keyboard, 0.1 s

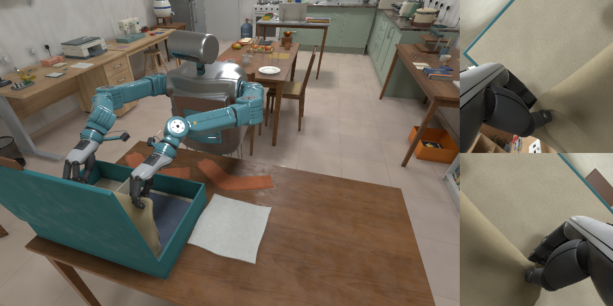R -448 507 525, -11 88 -45, -20 -47 -86, 2, tips 11 39 124, 20 54 125, 3 57 125. L -252 508 461, -18 89 -43, 34 46 82, 0, tips 21 -42 123, 16 -59 125, 4 -56 125. Base. Camera 1592, -1 60 80, 100 2 0

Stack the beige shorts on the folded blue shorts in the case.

R> d3 f5 w9 x2 L> d3 f5 w9 x1
